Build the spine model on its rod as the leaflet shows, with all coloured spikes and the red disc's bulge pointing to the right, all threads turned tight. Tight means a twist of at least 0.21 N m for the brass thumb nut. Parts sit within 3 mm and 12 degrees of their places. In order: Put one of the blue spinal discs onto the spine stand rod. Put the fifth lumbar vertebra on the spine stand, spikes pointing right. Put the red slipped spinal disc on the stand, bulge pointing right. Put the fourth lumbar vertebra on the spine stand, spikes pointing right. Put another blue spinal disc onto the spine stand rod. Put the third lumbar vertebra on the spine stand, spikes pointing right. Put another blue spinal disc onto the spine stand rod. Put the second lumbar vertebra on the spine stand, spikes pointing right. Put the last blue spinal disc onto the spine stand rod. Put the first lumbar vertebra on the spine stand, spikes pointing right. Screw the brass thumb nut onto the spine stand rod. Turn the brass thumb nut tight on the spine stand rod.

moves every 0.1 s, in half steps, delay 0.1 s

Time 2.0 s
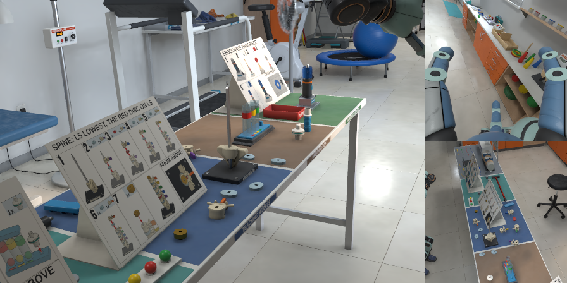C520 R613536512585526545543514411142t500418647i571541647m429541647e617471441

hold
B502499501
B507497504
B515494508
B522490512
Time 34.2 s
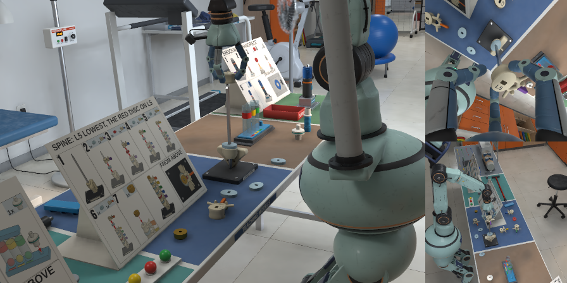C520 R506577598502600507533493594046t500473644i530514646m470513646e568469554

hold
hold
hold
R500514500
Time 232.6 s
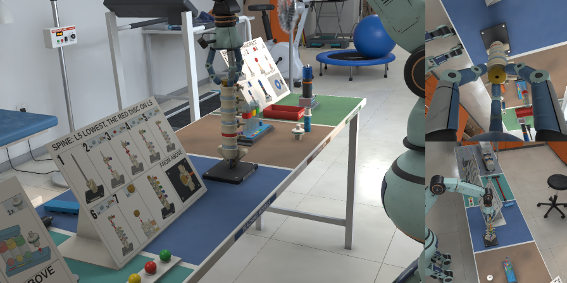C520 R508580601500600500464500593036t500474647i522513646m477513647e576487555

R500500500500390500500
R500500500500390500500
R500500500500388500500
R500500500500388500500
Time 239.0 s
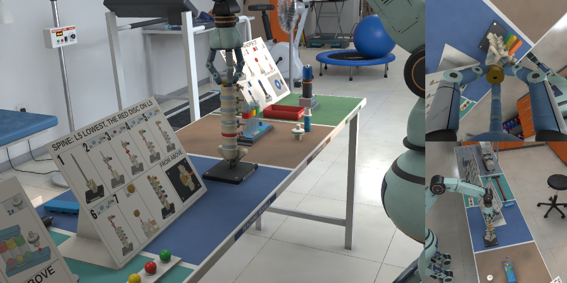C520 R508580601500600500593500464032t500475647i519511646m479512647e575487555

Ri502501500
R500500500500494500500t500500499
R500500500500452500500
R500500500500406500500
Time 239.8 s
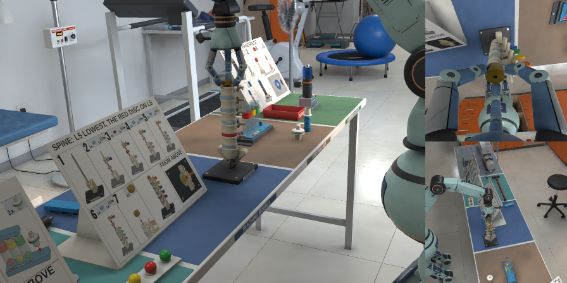C520 R508580601500600500585500552036t500474646i522513646m478513647e575487555

R500500500498382501500
R500500500498382501500
R500500500500382500500
R500500500500382500500
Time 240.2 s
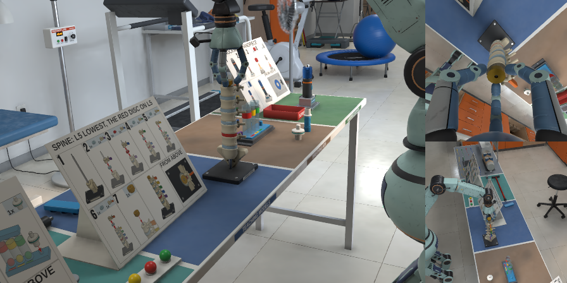C520 R508580601500600500513500599036t500474646i522513646m478513647e575487555

R500500500500380500500
R500500500500380500500
R500500500498384501500
R500500500498382501500
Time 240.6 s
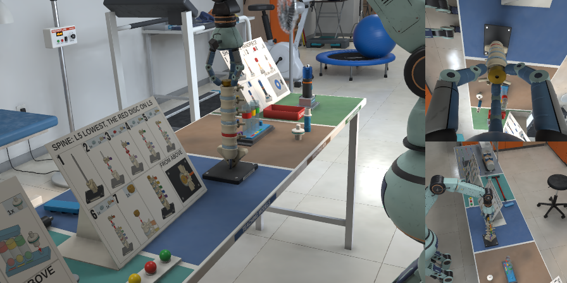C520 R508580601500600500430500571036t500474646i522513647m478513647e575487555

R500502500500382500500
R500500500500384500500
R500500500500382500500
R500500500500380500500
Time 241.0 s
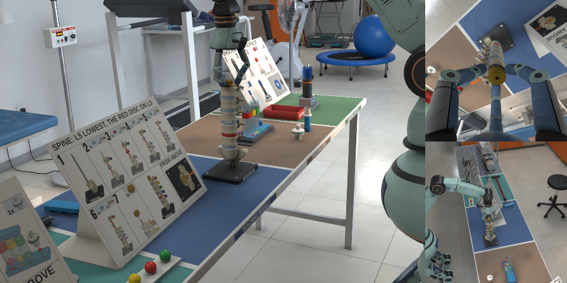C520 R508580601500600500401500490036t500474646i522513647m478513647e575487555

R500500500500382500500
R500500500500380500500
R500500500500382500500
R500500500500382500500
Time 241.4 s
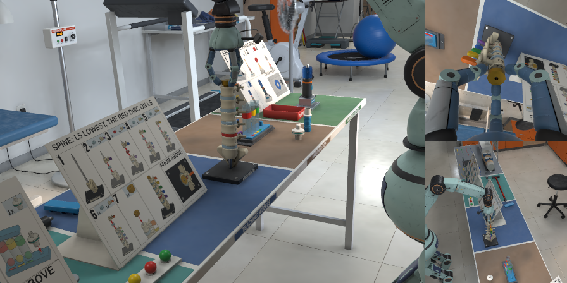C520 R508580601500600500446500416036t500474646i522513647m478513647e575487555

R500500500500382500500
R500500500500382500500
R500500500500382500500
R500500500500388500500t500505500i496497500m506497499
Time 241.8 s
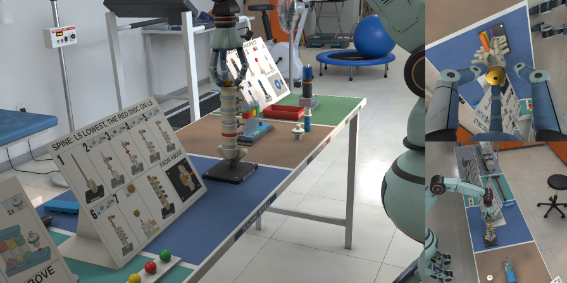C520 R508580601500600500532500405036t500474646i522513647m478513647e575487555

R500500500500430500500t500510500
Rt500504500i496498500
Rt500499500i496498500m500500499
Rt500505498i496498498m506497497
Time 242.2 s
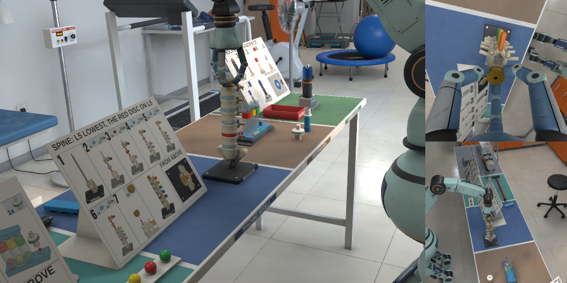C520 R508580601500600500568500426029t500477647i519511647m479511647e575487555

Rt500514494i486492493m516491492
Rt500522490i478487486m525486486
R500500500t500518492i482489490m522488489
Ri483490491m520489490
Rt500516493
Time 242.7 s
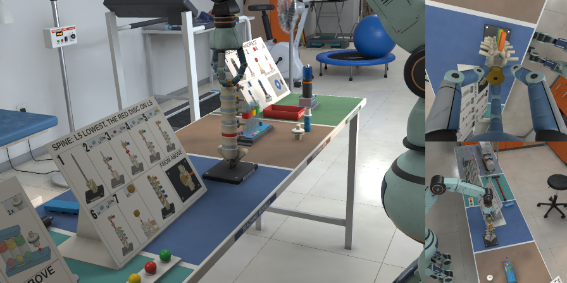C520 R507580601500600500567500426025t500479646i517510646m481511646e575487555

hold
hold
R500500500500544500500t500517493i482489490m520488489
R500500500500588500500
R502500499500606500500t500518492i480489488m521486488
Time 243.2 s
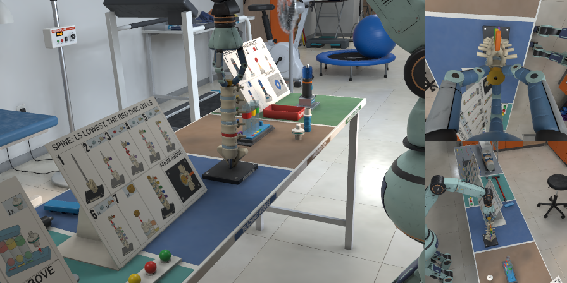C520 R507580601500600500549500413025t500479646i518509646m482512646e575487555

R502500499500608500500t500520490i477488486m523484486
R500500500500608500500t500522489i475486484m525482483
R500500500500606500500t500523488i474486483m526481482
R500500500500606500500
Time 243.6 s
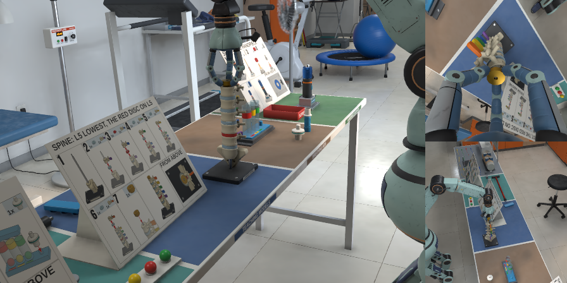C520 R507580601500600500471500404025t500480646i517509646m482512646e575487555

R501500502500608500500
R501498502500608500500
R501498502500602500500
R501500502500580500500
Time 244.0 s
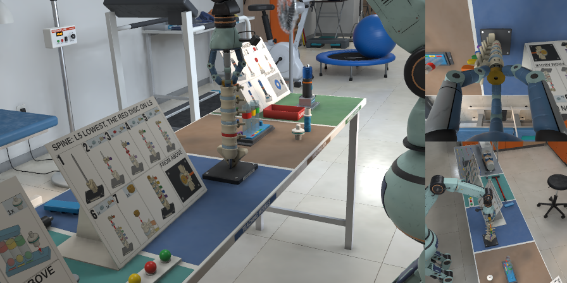C520 R507580601500600500410500456025t500480646i517510646m482511646e575487555

R503500501500558500500
R503498501500550500500
R503498501500548500500
R503498501500546500500
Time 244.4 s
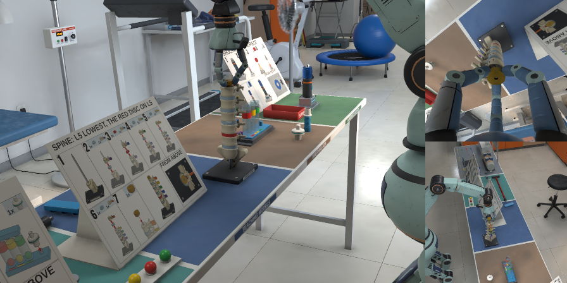C520 R507580601500600500400500500025t500480646i517510646m482511646e575487555

R503498501500548500500
R503498501500548500500
R503498501500546500500
R503498501499546498500i473486482m525480482
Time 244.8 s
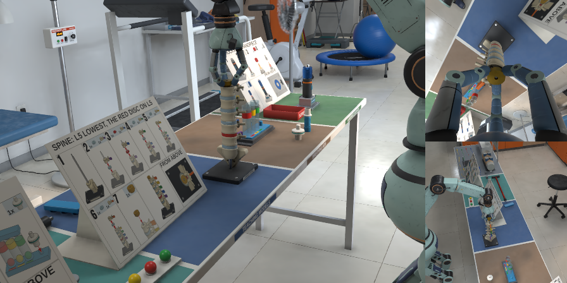C520 R507580601499600500407499536025t500480646i517510646m482511646e575487555

R503498501499548498500
R503498501500548500500
R503498503500546500500
R503498503500546500500
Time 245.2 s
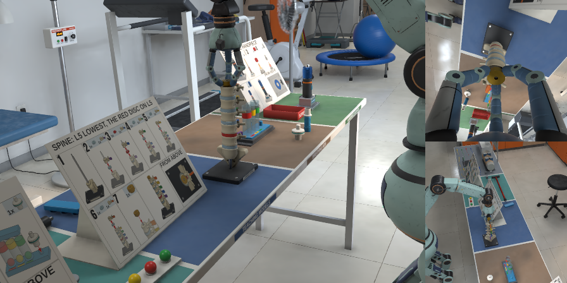C520 R507581601500600500425500566025t500480646i517510646m482511646e575487555

R503498501500548500500
R504498501500548500500
R504498501502548499500
R503498501502548499500
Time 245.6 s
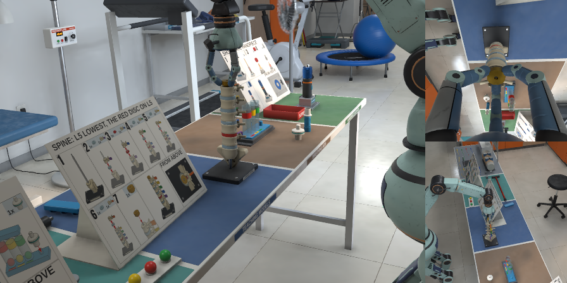C520 R507581601500600500453500588025t500480646i518510646m482510646e575487555

R503498501500548500500
R504498501500546500500
R504498501500546500500
R504498501500546500500
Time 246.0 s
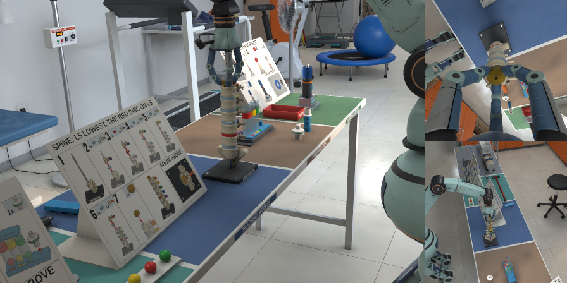C520 R507581601500600500488500599025t500480646i518510646m482510646e575487555

R504498501500548500500
R504498501500548500500
R504498501500548500500
R504498501499546498500
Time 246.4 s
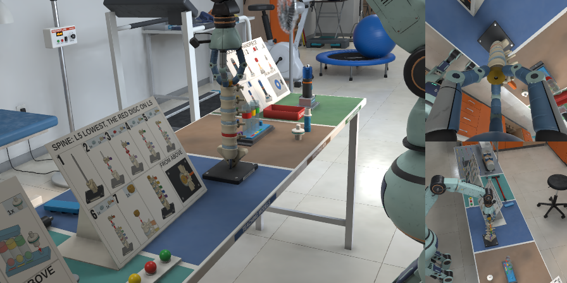C520 R507581601499600500523500597025t500480646i518510646m482510646e575487555

R504498501499548498500
R504498501500548500500
R504498501500546500500
R504498499500548500500
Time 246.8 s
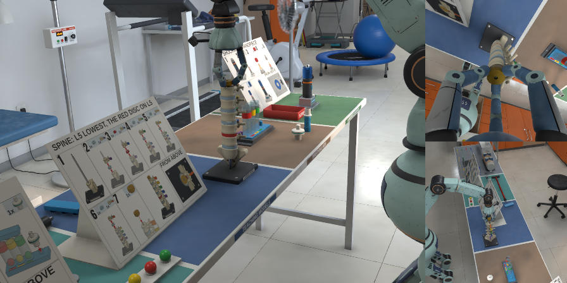C520 R507581601500600500556500583025t500480646i518510646m482510646e575487555

R504498499502546499500
R504498499502546499500
R504498499500548500500
R503498501500548500500i472487482m524481483
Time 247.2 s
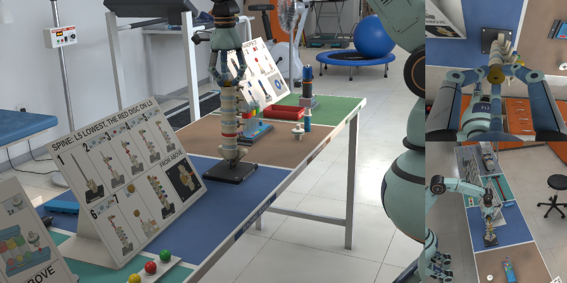C520 R507581601500600500582500557024t500480646i519508646m483511646e575487555

R503498501499544498500i470490482m522480484
R503498501499534498500i469492482m520478484
R503498501500524500500
R501500502500490500500i467495482m517474484
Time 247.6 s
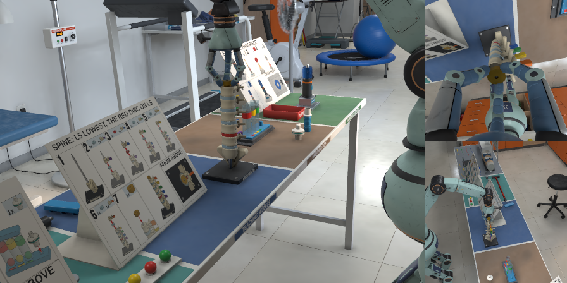C520 R507581601500600500595500532025t500480646i521504646m486514646e575487555

R502500499
Ri468496482m519473483
hold
Ri468496482m519472482
R502500499
Rt501523488i468497482
hold
Rt501523488i469497483m519471482
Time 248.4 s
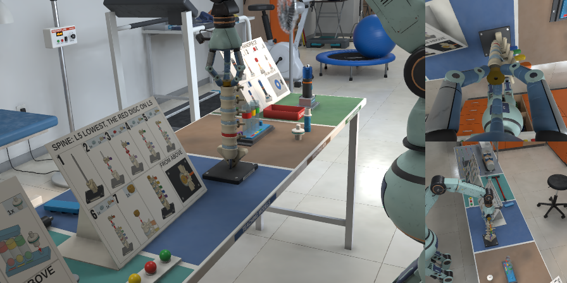C520 R507581601500600500592500538024t500480646i518507645m483513646e575488556

R501500497t500514494i481494491m515483490
Rt500502499i497499499m503497499
Rt500498500i502500500m499501500
Rt500497500i503502500m497502500
Rt500496500i503504500m495502500
Rt500495500i503506500m494500500
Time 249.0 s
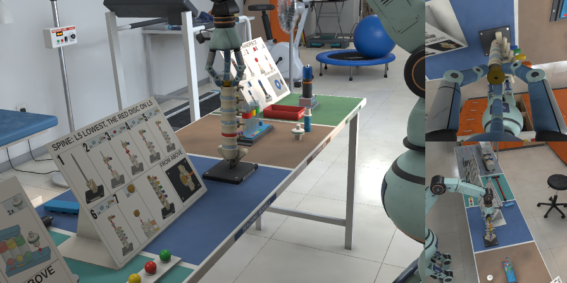C520 R507581601500600500592500538030t500477647i521507646m482514647e575488556

Rt500497499i502506500m496499500
Rt500499500
hold
hold
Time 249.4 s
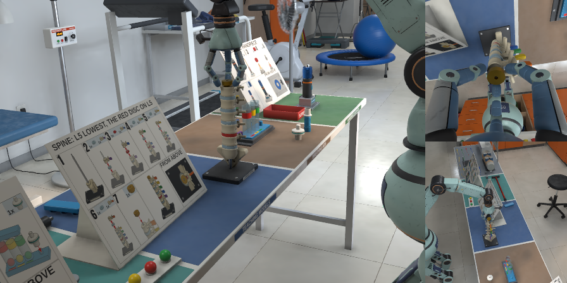C520 R507581601500600500592500538039t500473647i524513646m477514647e575488556

hold
Ri500500501
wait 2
R500502500500464500500
R502502499500428500500
R502500499500416500500
R500498500500418500500
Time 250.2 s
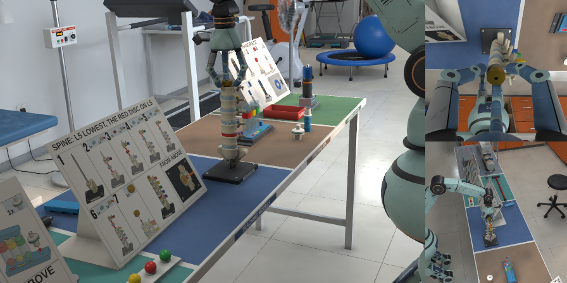C520 R507581601500600500579500561039t500473647i524514647m477514647e575488555

R500500500500450500500
hold
R500500500498498501500
Rt500506500i494497500m505497500
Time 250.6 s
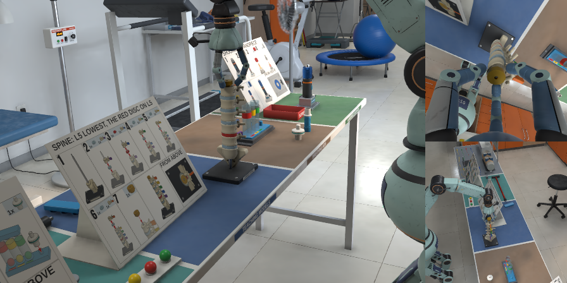C520 R507581601500600500550500586039t500473647i524514647m477514647e575488555

Ri490495500m509494500
Rt500506500i495497500
Ri499499499m505497500
Rt500506498i492495496m506497497
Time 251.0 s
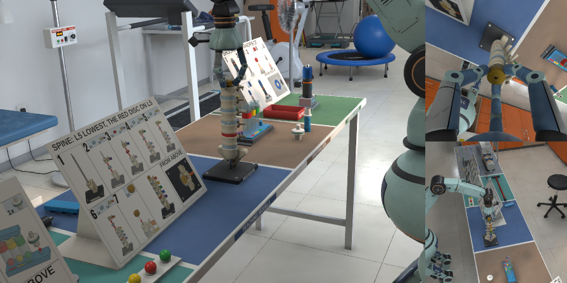C520 R507581601500600500550500587028t500477647i519511648m482511647e575488556

Rt500514494i481489490m516491491
Rt500517491i477487487m520488487
hold
Rt500516492
Rt500518492i475487486m521487487
Rt500519491i474486485m522487486
Rt500520490i473485483m524486484
Rt500522488i471484481m526484482
R500498500500502500500
R500498500500514500500
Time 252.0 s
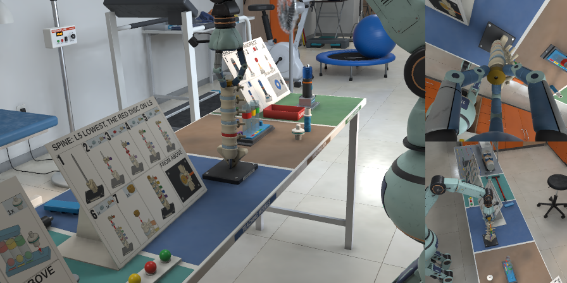C520 R507581601500600500550500586025t500480646i519510647m483510646e575488556

R500498500500526500500
R500498500500530500500
R500498500500532500500
R500498500500532500500
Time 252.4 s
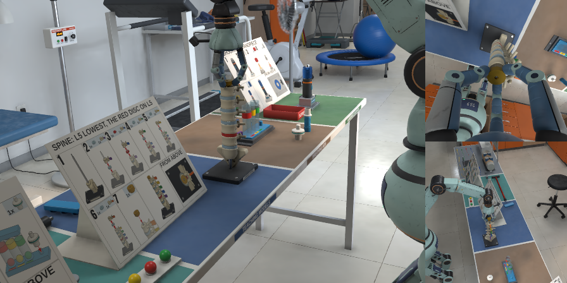C520 R507581601500600500565500576025t500480646i519509647m484511646e575488555

R500498500500532500500i469487481m524482482
R500498500500532500500
R501498502500532500500
R501498502500524500500i467490481m521479483
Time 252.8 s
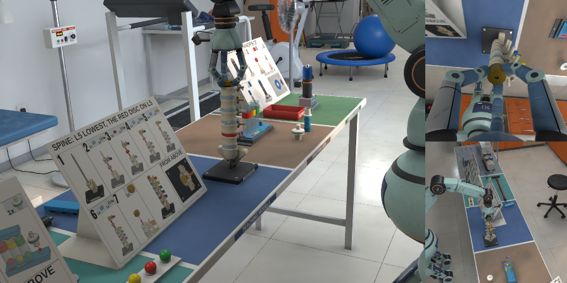C520 R507581601500600500581500559025t500480646i521507647m486513646e575487555

R500498500500516500500
R502498499500512500500i467493481m521476482
R502498499500512500500
R502498499499510498500
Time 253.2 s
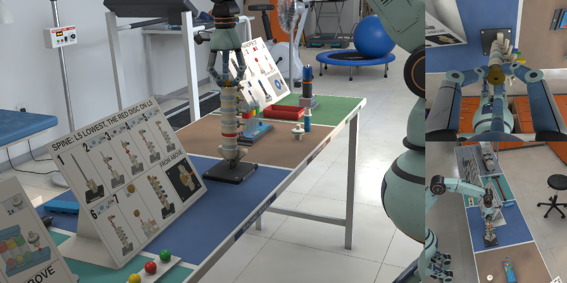C520 R507581601499600500587501549025t500480646i519506646m485514646e575487555

R502498499499512498500i467494482m521475482
R501498497500520500500
R501498497500528500500
R503498497500532500500t501522489i468494482m522474482
